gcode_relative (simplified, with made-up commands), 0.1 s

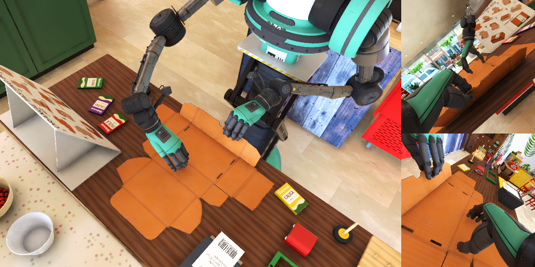R 515 -52 923, -14 1 -99, 3 100 1, 69, tips 15 6 124, 21 89 125, 4 92 126, -13 88 121, -28 90 109. L 339 36 941, 45 -12 -89, -86 22 -47, 0, tips 16 -41 124, 23 -54 126, 5 -52 124, -13 -48 122, -28 -50 109. Base. Camera 913 310 1750, -50 -34 -80, -63 78 6

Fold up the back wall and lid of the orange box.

T1 G91 G1 X2.2 Y0.5 Z-5.9 A0.1 B0.3 C-0.1 S67.3
